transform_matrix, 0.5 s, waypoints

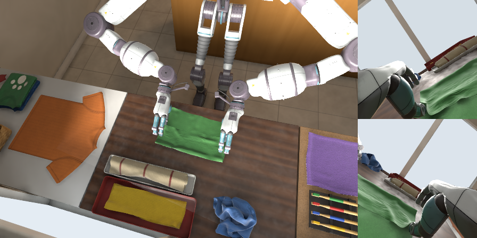R 707 -139 827, 53 0 -85, 85 0 53, 59, tips 21 18 153, 29 98 154, 6 98 154. L 720 161 829, 53 0 -85, -85 -1 -53, 60, tips 22 -17 153, 30 -98 155, 6 -98 154. Base. Camera 1102 118 1812, -42 -17 -89, -26 96 -7
right matrix: -0.001 0.851 0.525 0.707 1.000 0.004 -0.004 -0.139 -0.005 0.525 -0.851 0.827; gripper: 0.059; thumb: 0.021 0.018 0.153; index: 0.029 0.098 0.154; middle: 0.006 0.098 0.154
left matrix: 0.005 -0.848 0.530 0.720 -1.000 -0.006 0.001 0.161 0.002 -0.530 -0.848 0.829; gripper: 0.060; thumb: 0.022 -0.017 0.153; index: 0.030 -0.098 0.155; middle: 0.006 -0.098 0.154
base: 0.000 0.000 0.000

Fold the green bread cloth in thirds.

right matrix: -0.003 0.999 0.041 0.569 1.000 0.003 -0.005 -0.125 -0.005 0.041 -0.999 0.826; gripper: 0.060; index: 0.029 0.099 0.154
left matrix: 0.007 -0.999 0.054 0.591 -1.000 -0.007 -0.006 0.163 0.007 -0.054 -0.999 0.826; gripper: 0.061
